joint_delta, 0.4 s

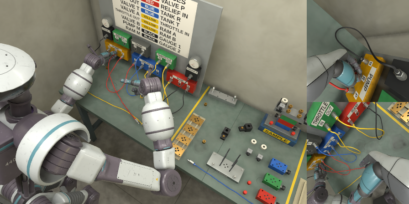R joints 49 41 -27 123 71 -85 123, 594 -66 1027, -6 93 -35, 40 -30 -87, 82, tips 21 -12 152, 22 127 154, 9 55 93. L joints 36 4 1 100 -5 -64 152, 851 276 903, 97 -21 -12, -1 -50 87, 2, tips 23 -51 151, 34 -72 154, 7 -75 154. Torso joints 500. Base. Camera -68 -651 2067, 50 32 -80, 56 -83 2

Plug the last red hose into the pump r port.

R500500500500500500500475t500519501i500484501m500500500 L498501501502502500499503t500501500i500499500m500499500 B500500500
